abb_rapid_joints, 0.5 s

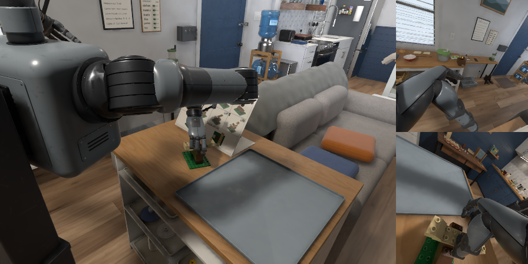R joints 70 48 -86 95 99 -100 -150, 482 -191 90, 3 2 -100, -86 -51 -4, 26, tips 17 17 107, 27 76 109, 6 44 75, -13 40 67. L joints -28 78 64 135 -111 84 -73, 436 350 468, 67 -33 -67, -41 -91 5, 96, tips 17 13 122, 29 -106 123, 6 -107 125, -18 -107 121. Torso joints 756. Base. Camera -263 -501 617, 81 34 -48, 41 -91 4
T_ROB_R: MoveAbsJ [70.4,48.4,-86.2,95.1,98.6,-99.8,-150.1], vmax, fine, tool0;
T_ROB_R: g_MoveTo 26.2;
T_ROB_R: Set_thumb [17.3,17.5,106.9];
T_ROB_R: Set_index [26.7,76.2,109.3];
T_ROB_R: Set_middle [5.6,44.1,75.0];
T_ROB_R: Set_ring [-13.1,40.3,66.8];
T_ROB_L: MoveAbsJ [-27.8,77.7,64.0,134.5,-111.2,83.8,-72.8], vmax, fine, tool0;
T_ROB_L: g_MoveTo 96.0;
T_ROB_L: Set_thumb [16.8,12.6,122.0];
T_ROB_L: Set_index [29.1,-106.0,123.5];
T_ROB_L: Set_middle [5.6,-106.9,124.6];
T_ROB_L: Set_ring [-18.0,-107.0,121.0];
Set_torso [755.9];
Set_base [0.0,0.0,0.0];

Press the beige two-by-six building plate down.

T_ROB_R: MoveAbsJ [73.1,49.4,-86.2,95.8,102.1,-102.5,-149.9], vmax, fine, tool0;
T_ROB_R: g_MoveTo 31.2;
T_ROB_R: Set_thumb [17.8,13.3,109.8];
T_ROB_R: Set_index [27.0,76.2,109.3];
T_ROB_R: Set_middle [5.6,43.4,74.2];
T_ROB_R: Set_ring [-13.1,40.3,66.9];
T_ROB_L: MoveAbsJ [-27.7,77.6,64.4,134.5,-110.9,84.1,-73.0], vmax, fine, tool0;
Set_torso [754.5];
